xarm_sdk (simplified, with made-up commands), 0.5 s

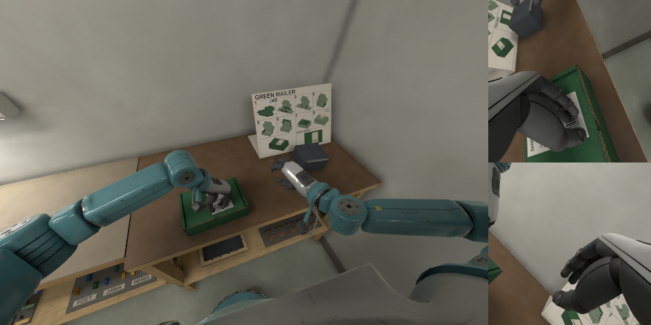R 423 -216 171, 67 15 -73, 70 23 68, 23, tips 15 28 124, 21 65 125, 4 66 125. L 409 -9 83, -14 21 -97, -37 90 25, 20, tips 15 -29 124, 21 -64 125, 4 -64 125. Base. Head -16 47. Camera 130 -22 585, 66 -19 -73, -27 -96 0
right.set_servo_cartesian([422.5, -215.5, 170.7, 137.0, 2.9, 105.4])
right.set_gripper_position(201)
right.move_thumb(15.0, 27.9, 124.4)
right.move_index(21.3, 65.4, 125.3)
right.move_middle(3.9, 65.8, 125.3)
left.set_servo_cartesian([409.2, -9.2, 82.6, 165.6, -2.9, -156.8])
left.set_gripper_position(178)
left.move_thumb(15.2, -28.6, 124.2)
left.move_index(20.9, -63.6, 125.2)
left.move_middle(4.0, -63.7, 124.6)
base.move(0.0, 0.0, 0.0)
head.move(-15.9, 46.9)

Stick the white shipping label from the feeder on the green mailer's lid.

right.set_servo_cartesian([422.5, -215.5, 169.7, 137.0, 2.9, 105.3])
right.set_gripper_position(202)
right.move_thumb(14.8, 27.9, 124.4)
right.move_index(21.6, 65.0, 125.3)
right.move_middle(4.0, 65.2, 125.7)
left.set_servo_cartesian([410.3, -26.4, 90.1, 165.4, -2.9, -156.8])
left.set_gripper_position(196)
left.move_thumb(14.9, -27.8, 124.8)
left.move_index(20.9, -65.5, 125.9)
left.move_middle(4.0, -65.5, 125.6)
base.move(-0.2, 0.0, 0.0)
